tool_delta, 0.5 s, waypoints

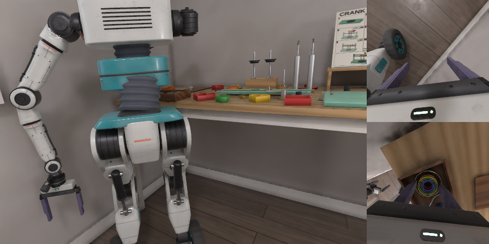R -259 132 1259, 0 100 -1, 90 0 44, 74. L -597 628 807, 0 100 0, -98 0 -20, 128. Base. Camera 988, -2 26 97, 100 7 0

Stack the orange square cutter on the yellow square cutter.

R505506473499501500519 L500500500 B500500500
